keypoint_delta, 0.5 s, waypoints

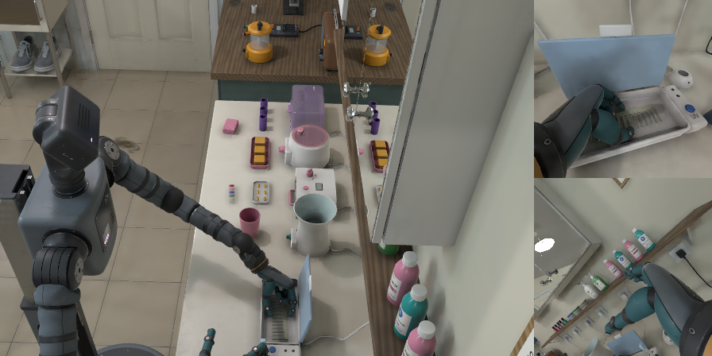R -42 999 611, 44 -2 90, 87 -23 -44, 96, tips 15 -12 123, 21 106 124, 4 106 125, -13 107 122, -28 104 102. L 64 1374 935, 2 79 -61, -100 0 -3, 24, tips 16 -20 124, 15 -75 126, 6 -43 71, -10 -40 65, -21 -39 59. Camera 1396, 1 68 74, 100 -2 0

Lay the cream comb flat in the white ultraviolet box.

R500500500499500500499500500 L499469499499501501508499501t499502501i500500500m500499503r500500500l500500500
